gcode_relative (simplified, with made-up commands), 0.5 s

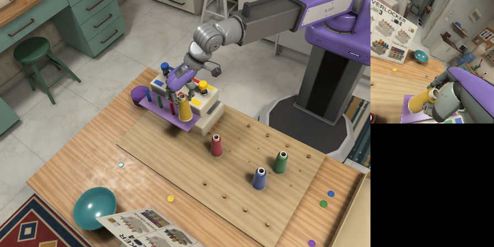R 817 -218 283, 0 0 -100, 89 -46 0, 27, tips 15 24 122, 24 66 123, 6 67 122, -8 29 65, -17 31 56. Base. Camera 1230 266 1037, -37 -45 -81, -65 75 -11

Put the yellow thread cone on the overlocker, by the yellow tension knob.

G91 G1 X0.0 Y0.0 Z-25.8 A0.0 B0.0 C0.0 S13.2
M100 (thumb) -3.3 -16.2 5.1
M100 (index) 1.2 10.8 2.8
M100 (middle) 0.1 6.9 2.1
